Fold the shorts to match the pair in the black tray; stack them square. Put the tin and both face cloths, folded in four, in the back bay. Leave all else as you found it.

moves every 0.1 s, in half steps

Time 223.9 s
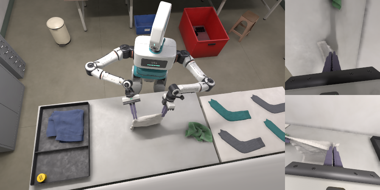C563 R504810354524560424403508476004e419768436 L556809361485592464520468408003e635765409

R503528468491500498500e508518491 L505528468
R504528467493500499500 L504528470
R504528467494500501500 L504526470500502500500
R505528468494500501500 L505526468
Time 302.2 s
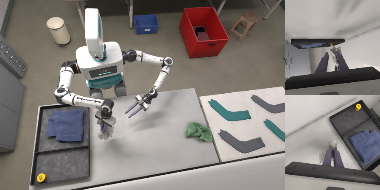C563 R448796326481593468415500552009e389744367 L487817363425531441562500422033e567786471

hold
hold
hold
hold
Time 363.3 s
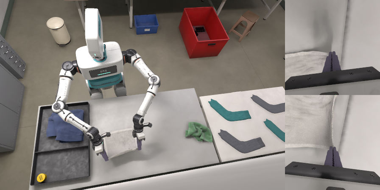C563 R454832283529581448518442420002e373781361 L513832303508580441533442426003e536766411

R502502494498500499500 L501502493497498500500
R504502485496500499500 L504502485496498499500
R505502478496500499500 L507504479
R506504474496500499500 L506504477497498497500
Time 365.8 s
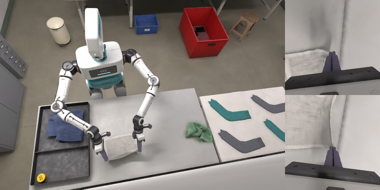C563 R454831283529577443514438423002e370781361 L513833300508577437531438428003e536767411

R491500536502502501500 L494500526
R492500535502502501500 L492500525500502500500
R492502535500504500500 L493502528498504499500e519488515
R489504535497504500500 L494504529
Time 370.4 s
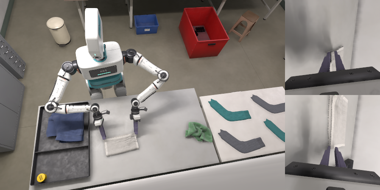C563 R443851327525567430505427431019e352797368 L506851338506568427524428435018e556777432

R493496521 L500496526
R493494521 L500496526
R493496521 L498496524
R494494516501502498503e498494499 L499494523
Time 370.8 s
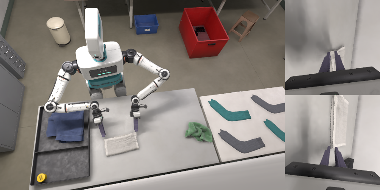C563 R442850331525567430505427431019e351797369 L506850343506568427525428435018e558777435

R501484508508510496500 L505488519503500503500
R506474499515518491506 L512480517506500505500
R510472498518522491500 L513474516506500505500
R510472498518522491508 L512474517506500505500
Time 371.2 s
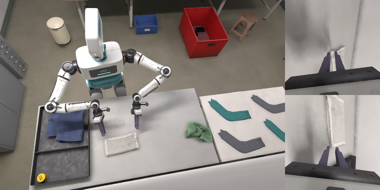C563 R442845332521572434493434425025e354795367 L508846348504570429527431433018e561774440

R510470498516522490500 L511476515506498505500
R508470496516522490504e515496494 L511476515508498506500e508472519
R508472496516520490500e522488492 L513476516509500505500
R510472498516520490503 L512474517507500504500
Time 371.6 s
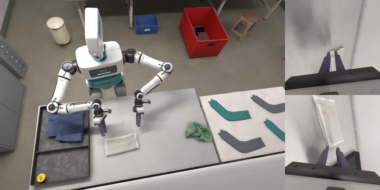C563 R444839331516579441475445420032e359793365 L511840351502574433530436429018e563768445

R510470498516522490500 L512476517506500505500
R511472496516522490504 L511476515506500505500
R516482493510522490500 L511480512505498504500
R520490488506522489503 L511482506503498503500
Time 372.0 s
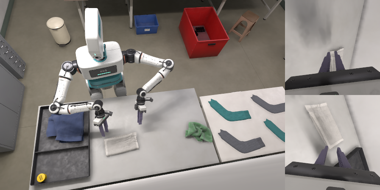C563 R447833330513584448458457420039e365791364 L513835354499577436532440427018e564766450

R523492485506522489500 L512482505
R523492485506522489504 L512480505502500501500
R523494488505522488500 L511482506503498503500
R523494488505522488503 L511482506
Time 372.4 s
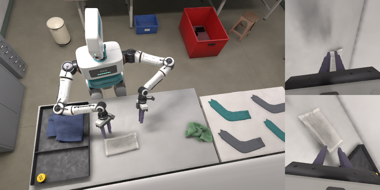C563 R452832327512585449442465427046e371792363 L515831356499578438534442426018e565764453

R524494486505522488500 L509484505503498500500
R524492486505522488504 L509482505503500500500
R523492485505522488500 L512482505503500503500
R523492485505522488503 L512482505
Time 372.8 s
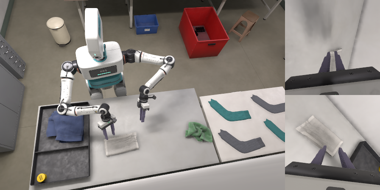C563 R457830324511587451427473437053e378792363 L518827357498579439535443425018e566763455

R523494488506522489500 L511482506502498501500
R523494488506522489504 L511482506502498501500
R524494486505522488500 L511482506503498503500e500488510
R524494486505522488503e528490500 L511482506
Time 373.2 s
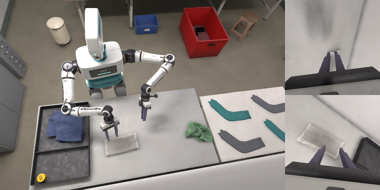C563 R463829321510588453415483450060e385792363 L520823358498580440537445425018e566761458

R523492488505522488500e527490502 L509482505502500501500
R525492489505522488504 L509482505502500501500
R524494486505522488500 L511482506503498503500
R524494486506522489503 L511482506
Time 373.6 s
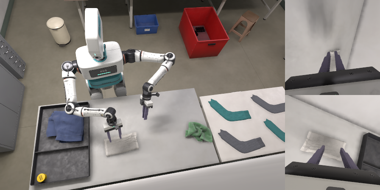C563 R468827318509589455407492465067e392790364 L522819359497581442538447424018e566760461

R524492486506522489500 L511482506503498500500
R522492489503520490500 L509486505
R511496493501512493500 L506492502502500501500
R504500498
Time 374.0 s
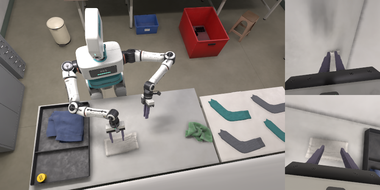C563 R472826316509590457402500478070e397789365 L524816360497582443539448424018e567759462

hold
hold
R507514495
R515530491
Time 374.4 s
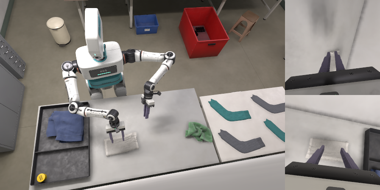C563 R473827316510590457402500478070e398789365 L524816360497582443539448424018e567759462

R522544489
R525550489500500500500
R519554490
R515556491
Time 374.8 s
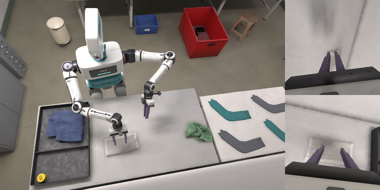C563 R477838313509590457402500478070e402793368 L524816360497582443539448424018e567759462

R511558493
R508558496
R505548497
R501538498
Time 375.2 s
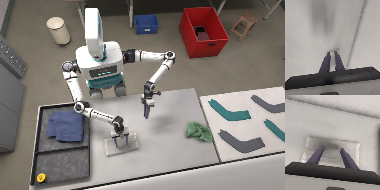C563 R479850312509590457402500478070e404798370 L524816360497582443539448424018e567759462

R501522498
hold
hold
hold
R500502500
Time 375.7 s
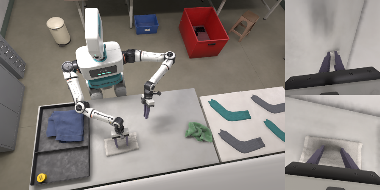C563 R479853312509590457402500478070e404799371 L524816360497582443539448424018e567759462

R500506500
R500508500
R500508500
R500508500
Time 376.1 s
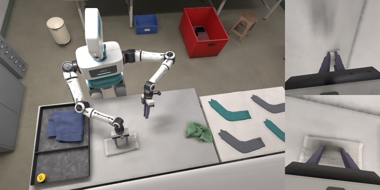C563 R479854312509590457402500478070e404799371 L524816360497582443539448424018e567759462

R500506500
R499504502
R499506502
R500506500
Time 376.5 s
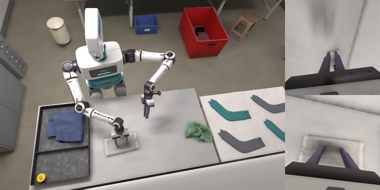C563 R479855312510590457402500478070e404800371 L524816360497582443539448424018e567759462

R500506500
R500506500
R500508500
R500510500502500501496
hold
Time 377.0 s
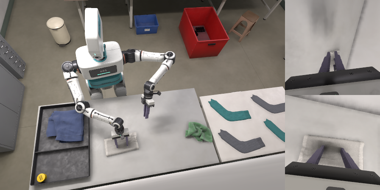C563 R479856312509590457402500478070e405800371 L524816361497582443539448424018e567759462

hold
R500510500
hold
R497512500
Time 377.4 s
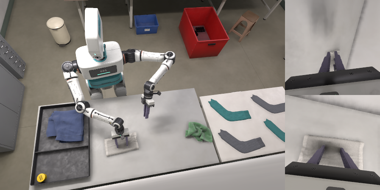C563 R480856312509590457402500478066e405800372 L524816361497582443539448424018e567759462

R497512500500500500495
hold
hold
hold
R497512500502500501496
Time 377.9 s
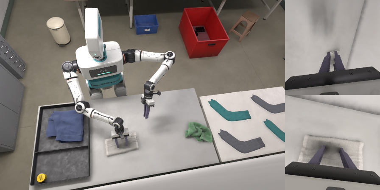C563 R480856312510589456402500478061e404800371 L524816361497582443539448424018e567759462

hold
hold
hold
R497510500502500501495
hold
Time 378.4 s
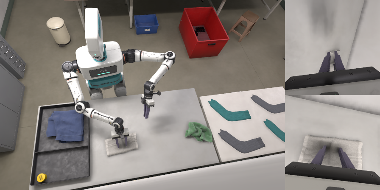C563 R480856312510589456402500478053e404800371 L524816361497582443539448424018e567759462

R497512500
hold
R497512500502500501496
hold
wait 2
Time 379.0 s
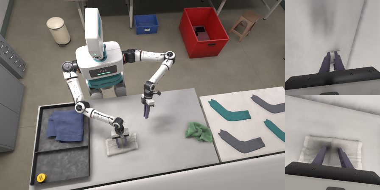C563 R480856312510589456402500478050e404800371 L524816361497582443539448424018e567759462

R497510500503500500495
hold
R497512500
hold
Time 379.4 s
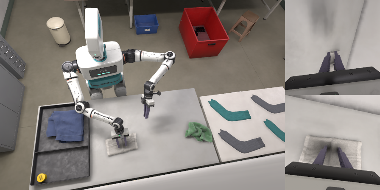C563 R480856312511590457403501478045e404801371 L524816361497582443539448424018e567759462

R497512500502502501496
hold
hold
R497512500502500501500
R498512499502500501495
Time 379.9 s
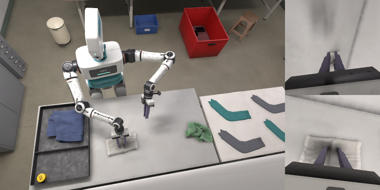C563 R479856312510590457402501478042e404800371 L524816361497582443539448424018e567759462

hold
hold
hold
R497512500502500501495
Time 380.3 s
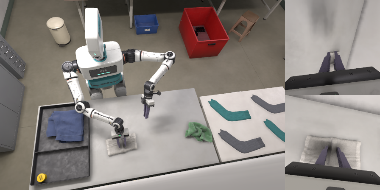C563 R479856312510590457402500478032e404800372 L524816361497582443539448424018e567759462

hold
hold
hold
R497512500502500501496
hold
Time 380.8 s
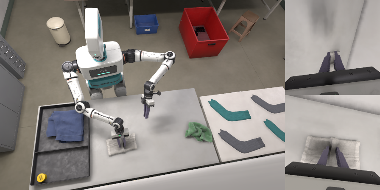C563 R480856312510590457402500478029e404800371 L524816361497582443539448424018e567759462

hold
hold
R497512500502500501495
hold
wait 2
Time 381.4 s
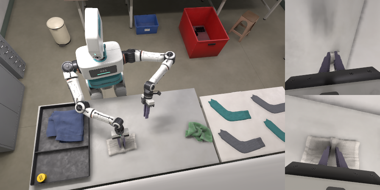C563 R480856312510590457403500478025e404800371 L524816361497582443539448424018e567759462

R497512500502502501496
hold
hold
hold
R499512502502500501494
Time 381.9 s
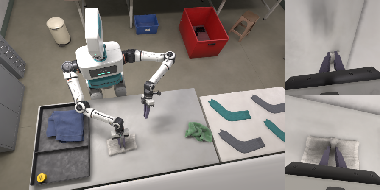C563 R479856312510590457402500478021e405800372 L524816361497582443539448424018e567759462

hold
hold
hold
R499512502503500500495
hold
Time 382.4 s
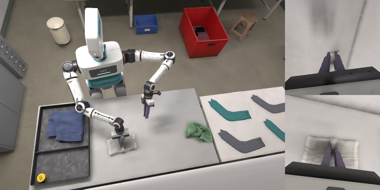C563 R479856312510590457402500478014e405800372 L524816361497582443539448424018e567759462

hold
hold
R497512500502500501494
hold
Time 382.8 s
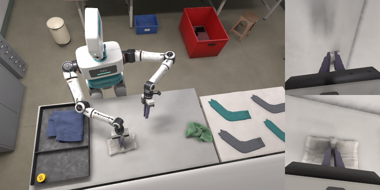C563 R479856312510590457402500478012e404800372 L524816361497582443539448424018e567759462

hold
hold
hold
R499512502502500501490
hold
R497512500502500501495
R497512500502500501495
R497512500502500501495
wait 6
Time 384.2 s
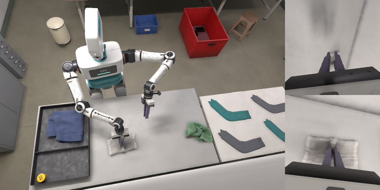C563 R479856312510590457402500478010e405800372 L524816361497582443539448424018e567759462

R497508500503500497500
R493504499504500495500
R490498500504500493500
R486492499503502490500
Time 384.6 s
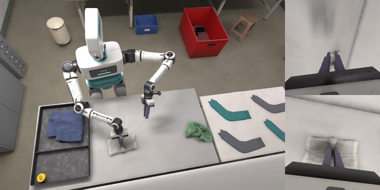C563 R479855312513590458403504478009e401801371 L524816360497582443539448424018e567759462

R483486496505502488500
R481482495504500485500
R481482495504500483500
R480484496504500483500
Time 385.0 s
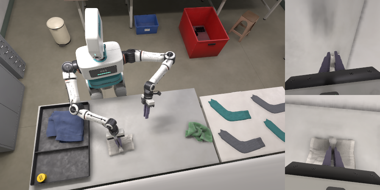C563 R475851311522589460403515479009e392804369 L524816360497582443539448424018e567759462

R478486495506500484500
R478488495504500485500 L500500500
R477488494503500484500
R474488494503500484500
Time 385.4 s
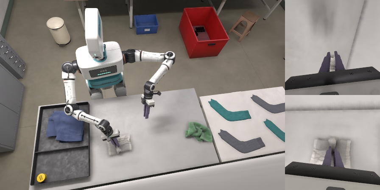C563 R470848310533587463406527480009e382806369 L524816360497582443539448424018e567759462

R474492494504500483500
R475494492504500483500
R474496494503498487500
R474494494503496490500
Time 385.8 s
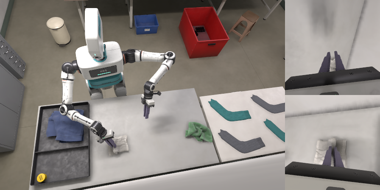C563 R464847309543583465410538480009e373809370 L524816360497582443539448424018e567759462

R475496492503496490500
R475496492503496490500
R475498492503494490500
R475498492503494490500
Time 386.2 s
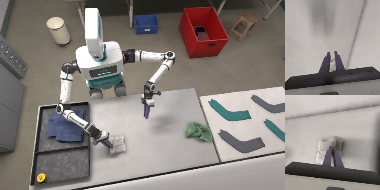C563 R458846307550581469413545478009e366811371 L524816360497582443539448424018e567759462

R474498491503496490500
R474498491502496491500
R476498491502496491500
R481500492501496493500
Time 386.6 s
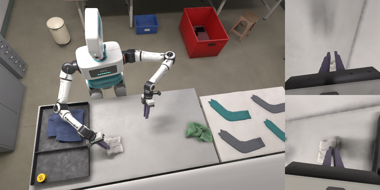C563 R452845305556578472417551476009e360811373 L524816360497582443539448424018e567759462

R487500494501496496500
R490500497501498496500
hold
hold
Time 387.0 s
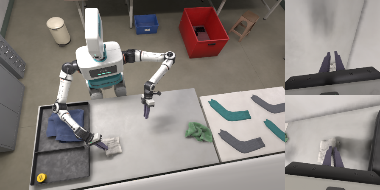C563 R450846304558576473419553475009e358812374 L524816360497582443539448424018e567759462

hold
hold
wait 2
R497500497501498498500
R491498495
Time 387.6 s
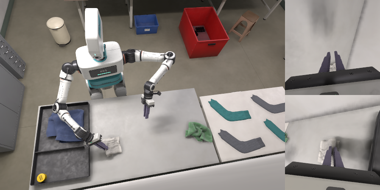C563 R450845304559576473419553475009e358812374 L524816360497582443539448424018e567759462

R485498493500496497500
R481498492500496497500
R478500489500496497500
R476498488501496496500
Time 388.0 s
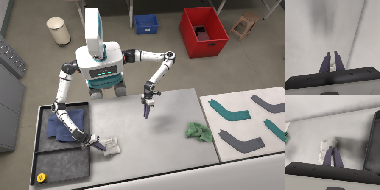C563 R446845302560576475421554473009e356811374 L524816360497582443539448424018e567759462

R476496488501496496500
R476496488501494498500
R476496488500494497500
R476496488500496497500
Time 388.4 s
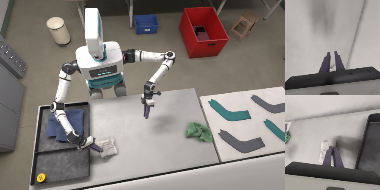C563 R441844300563575477423556470009e355810374 L524816360497582443539448424018e567759462

R476498488500496497500e490490497
R477496487501494496500
R477496487
R477494487501496498500
